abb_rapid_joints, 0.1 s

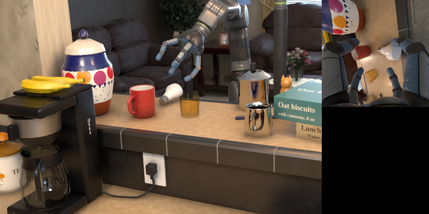R joints -86 -12 -31 96 140 -61 83, 425 298 119, 71 16 -69, -68 39 -61, 103, tips 0 -60 147, 60 0 147, 0 60 147, -60 0 147. Camera 901 1871 456, -25 -93 -28, -96 28 -6
MoveAbsJ [-86.0,-11.6,-31.2,96.0,139.9,-60.5,82.5], vmax, fine, tool0;
g_MoveTo 103.4;
Set_thumb [0.0,-59.7,147.0];
Set_index [59.8,0.0,146.9];
Set_middle [0.0,59.8,146.9];
Set_ring [-59.8,0.0,146.9];

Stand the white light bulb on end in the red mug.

MoveAbsJ [-86.0,-11.4,-31.1,96.3,139.9,-59.8,83.3], vmax, fine, tool0;
g_MoveTo 103.1;
Set_thumb [0.0,-59.5,147.0];
Set_index [60.1,0.0,146.9];
Set_middle [0.0,60.1,146.9];
Set_ring [-60.1,0.0,146.9];
